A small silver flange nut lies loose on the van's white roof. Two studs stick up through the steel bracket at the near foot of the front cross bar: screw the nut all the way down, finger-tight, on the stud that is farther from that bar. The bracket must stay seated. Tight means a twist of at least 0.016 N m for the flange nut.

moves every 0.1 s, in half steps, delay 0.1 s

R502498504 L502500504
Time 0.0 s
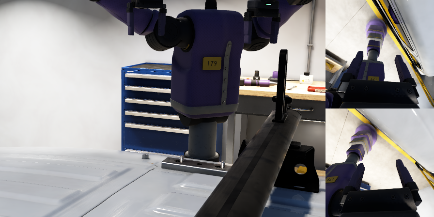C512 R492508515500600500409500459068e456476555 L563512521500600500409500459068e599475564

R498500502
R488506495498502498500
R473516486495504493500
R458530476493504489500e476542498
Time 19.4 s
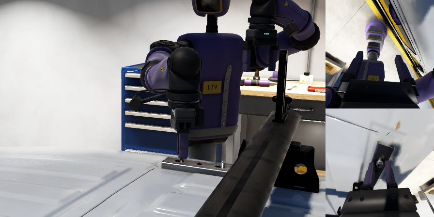C512 R513567461500600500482500598021e498532515 L563529521500600500409500459068e600506555

R501498510500390500500
R501498510500392500500
R501500508500392502500
R499498508500392502500e502484498
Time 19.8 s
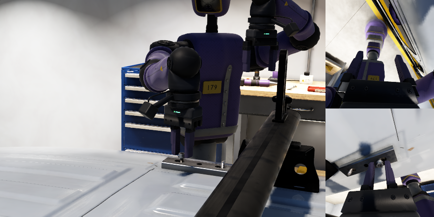C512 R513567461500600500421500561021e498532515 L563529521500600500409500459068e600506555

R501498508500390500500
R499498508500390498500
R501498508500392500500
R501498508500392500500
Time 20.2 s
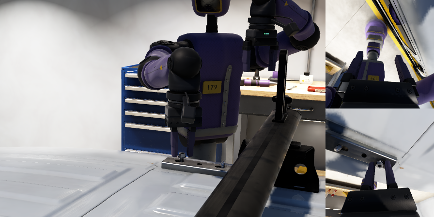C512 R513567461500600500404500472021e496530515 L563529521500600500409500459068e600506555

R501498508500390500500
R501498508498390500500
R501498508498390500500
R499498508500390502500
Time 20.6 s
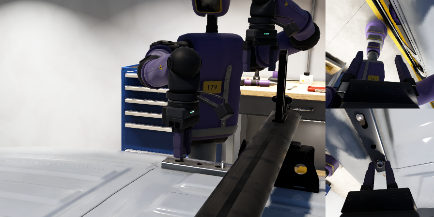C512 R513567461500600500456500410021e496529515 L563529521500600500409500459068e600506555

R501498508500392502500
R501498508500392500500
R501498508500390500500
R501498508498390500500
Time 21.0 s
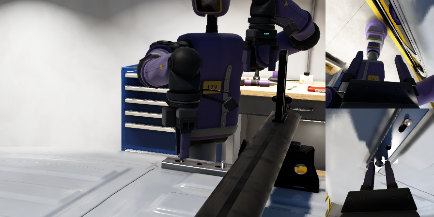C512 R513567461500600501536500407021e496529515 L563529521500600500409500459068e600506555

R501498508498394500500
R499498508500406500500
R499498508500422500479
R501498508500456500500
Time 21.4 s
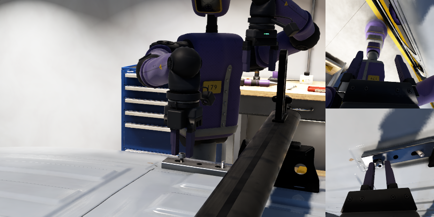C512 R513567461500600500592500460021e496529515 L563529521500600500409500459068e600506555

hold
R501498508500504500500
R501500508498514500500
R501500508498542500500
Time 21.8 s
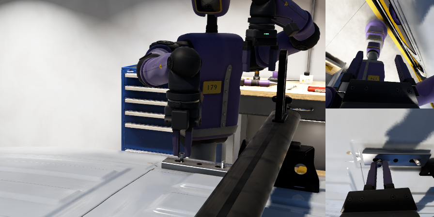C512 R513567461500600501597500477012e496528514 L563529521500600500409500459068e600506555

R501500508500570500500
R501500508500592500500
R501500508500604500500e508496501
R501500508500608500500e510496499
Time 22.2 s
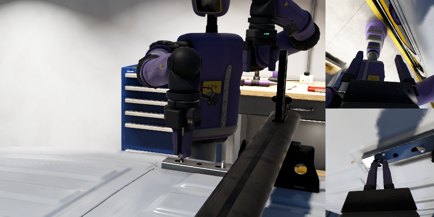C512 R513567461500600500576500435012e496529515 L563529521500600500409500459068e600506555

R499500508500610500500e510498499
R499500508500608500500
R501500508500608500500
R501500508500608500500
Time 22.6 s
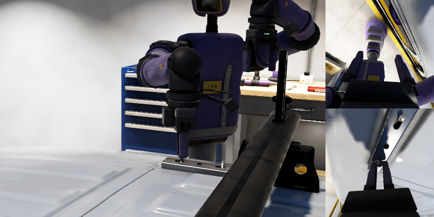C512 R513567461500600500504500400012e496529515 L563529521500600500409500459068e600506555

R501500508500608498500
R501500508500610498500
R501500508500610500500
R501500508500608500500
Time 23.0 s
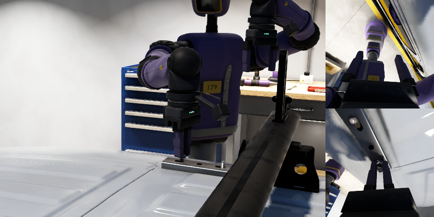C512 R513567461500600500429500430012e497530515 L563529521500600500409500459068e600506555

R501500508500608500500
R501500508500610500500
R501500508498608498500
R501500508498608500500
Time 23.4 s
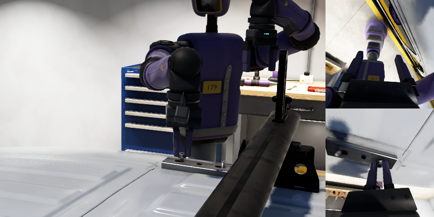C512 R513567461500600501400500505012e498531514 L563529521500600500409500459068e600506555

R501500508500610500500e508494499
R501500508500608498500
R501500508500608500500
R501500508500608500500
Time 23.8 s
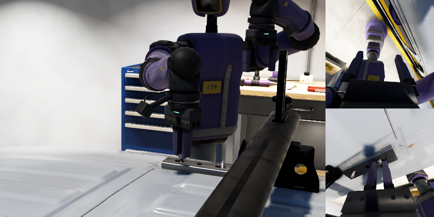C512 R513567461500600500436500577012e498531514 L563529521500600500409500459068e600506555

R501500508498610500500
R501500508498608500500
R501500508498606500500
R501500508500596500500
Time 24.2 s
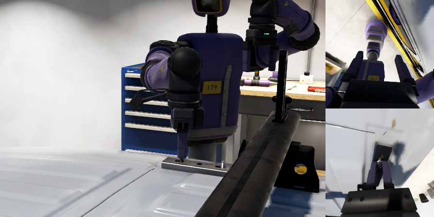C512 R513567461500600500514500599012e498532515 L563529521500600500409500459068e600506555

R501500508500578500500
R501500508498544500500
R501498508498514500500
R501498508500502500500
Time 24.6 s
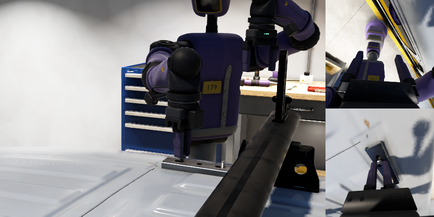C512 R513567461500600500564500576012e499533515 L563529521500600500409500459068e600506555

hold
hold
R501498508500498500510
R501498508500496500509
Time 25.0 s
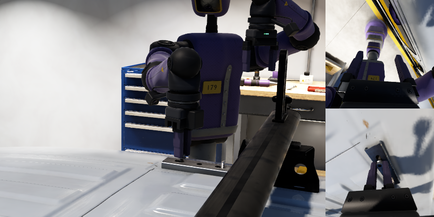C512 R513567461500600500565500576012e499533515 L563529521500600500409500459068e600506555

R501498508498494500500
R499500508498486500500
R499500508500460500500
R499498508500430500500
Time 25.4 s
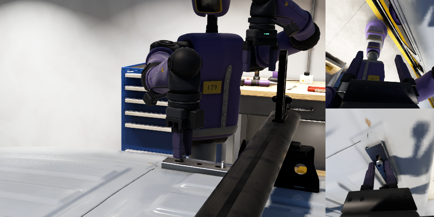C512 R513567461500600500557500582021e499533515 L563529521500600500409500459068e600506555

R501498508500408500500
R501498508500396500500
R501498508500392500500
R501498508500392500500
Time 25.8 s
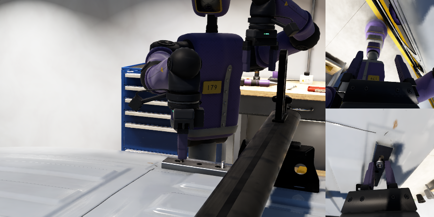C512 R513567461500600500490500599021e498533515 L563529521500600500409500459068e600506555

R501498508500392500500
R501498508500390500500e502484498
R499498508500390500500
R499498508500392500500
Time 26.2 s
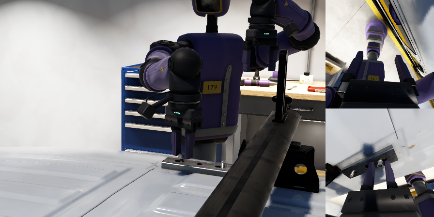C512 R513567461500600500419500559021e498531515 L563529521500600500409500459068e600506555

R501498510500392500500
R501498510500390500500
R499498508500390500500
R499498508498390502500
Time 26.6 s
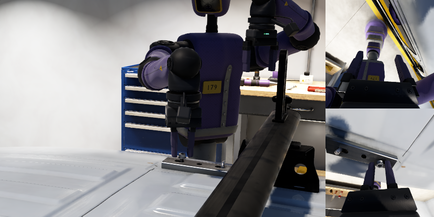C512 R513567461500600500400500491021e497530515 L563529521500600500409500459068e600506555

R501498508498392502500
R501498508500392500500
R501498508500390500500
R501498508500390500500
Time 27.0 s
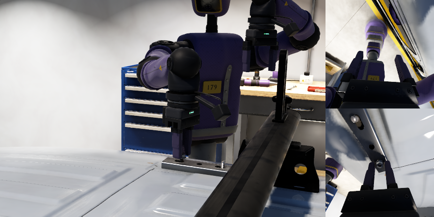C512 R513567461500600500439500420021e496530515 L563529521500600500409500459068e600506555

R501498508500390500500
R501498508500390502500
R501498508498392502500
R501498508498392500500
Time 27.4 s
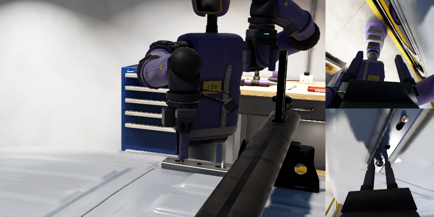C512 R513567461500600500519501402021e496529515 L563529521500600500409500459068e600506555

R499500508500390500500
R499500508500394500500
R501498506500406500500
R501498506500422500479
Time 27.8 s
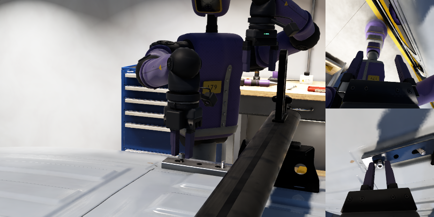C512 R513567461500600500589500455021e495529515 L563529521500600500409500459068e600506555

R501498508500456500500
hold
R501498508498504500500
R501498508498516500500
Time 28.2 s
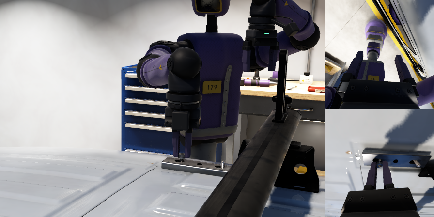C512 R513567461500600501598500481012e496529515 L563529521500600500409500459068e600506555

R501498508500542500500
R501498508500570500500e510492499
R501498508500590500500
R501498508500602500500
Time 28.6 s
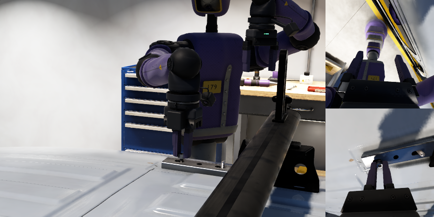C512 R513567461500600500583500444012e496529515 L563529521500600500409500459068e600506555

R501498508500608500500
R501498508500610500500
R501498508500610500500
R501498508500610500500
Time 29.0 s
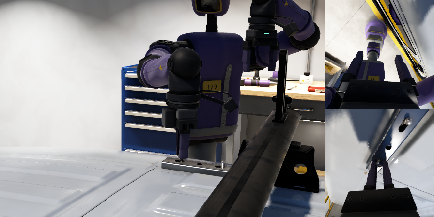C512 R513567461500600500516500401012e496529515 L563529521500600500409500459068e600506555

R501498508500608500500
R501498508500608500500
R501498508498610500500
R501498508498610500500
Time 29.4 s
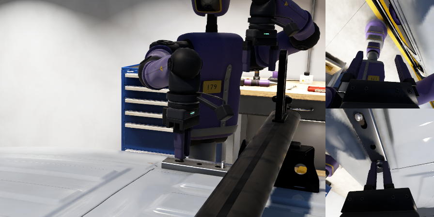C512 R513567461500600500437500422012e497530515 L563529521500600500409500459068e600506555

R501498508500608498500
R501498508500608498500e506492499
R501498508498610500500
R501498508500610500500
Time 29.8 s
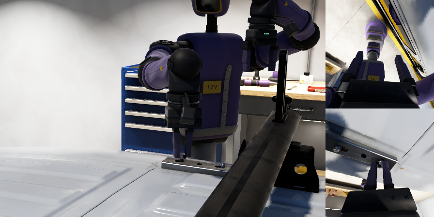C512 R513567461500600500400500493012e497530515 L563529521500600500409500459068e600506555

R501498508500610498500
R501498508498610500500
R501498508498608500500
R501498508498608500500
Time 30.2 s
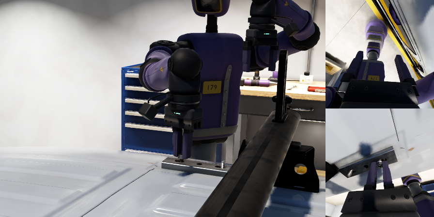C512 R513567461500600500428499570012e497531515 L563529521500600500409500459068e600506555

R501498508500610500500
R501498508500610498500
R501498508498608500500
R501498508498606500500
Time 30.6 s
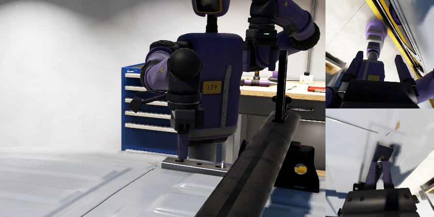C512 R513567461500600501504499600012e498532515 L563529521500600500409500459068e600506555

R501498508498596500500
R501498508500578500500
R501498508500544500500
hold
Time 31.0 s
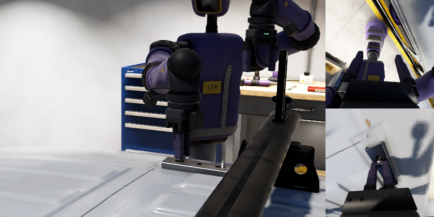C512 R513568461500600501563500577012e499533515 L563529521500600500409500459068e600506555

R501498508498502500500
hold
R501496508500500500500
hold
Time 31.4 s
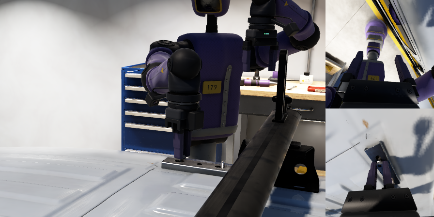C512 R513568461500600500565500576012e499534515 L563529521500600500409500459068e600506555

hold
R501498508500498500510
R501498508500498500509
R501498508498494500500
R501498508500486500500
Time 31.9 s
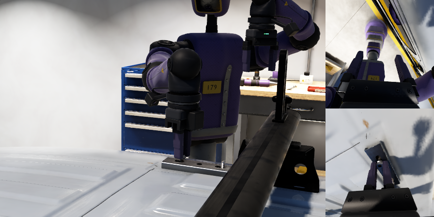C512 R513568461500600500565500576015e500533515 L563529521500600500409500459068e600506555

R499498508500458500500
R499498508500430500500
R499498510500410500500
R499498510500398500500e498488498
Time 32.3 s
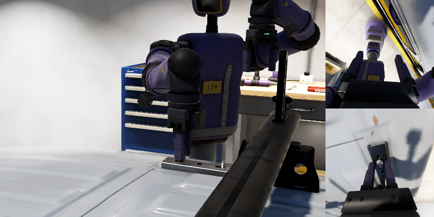C512 R513567461500600500538500592021e499533515 L563529521500600500409500459068e600506555

R501498508500392500500
R501498506500390500500
R501498508500390500500
R499498510500390500500
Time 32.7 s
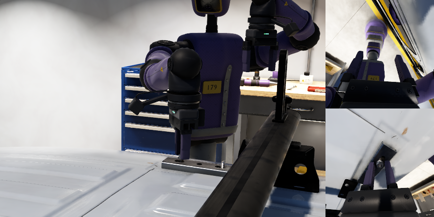C512 R513567461500600500460500592021e498532515 L563529521500600500409500459068e600506555

R499498508500392500500
R501498508500392500500
R501498508500392500500
R501498508500390500500
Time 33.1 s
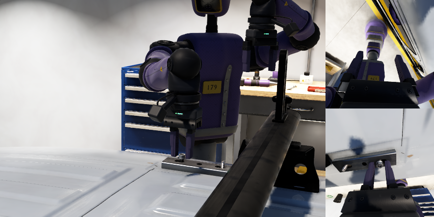C512 R513567461500600500409500542021e497531515 L563529521500600500409500459068e600506555

R501498508500390500500
R501498508498392500500
R499498508498392500500
R499498510500390502500
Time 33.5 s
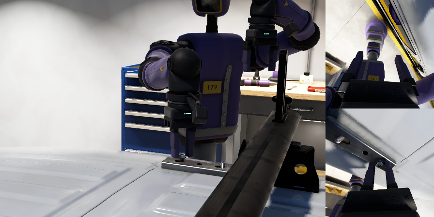C512 R513567461500600500413500452021e497531515 L563529521500600500409500459068e600506555

R501498508500390502500
R501498508500390500500
R501498508500390500500
R501498508500392500500e506486499
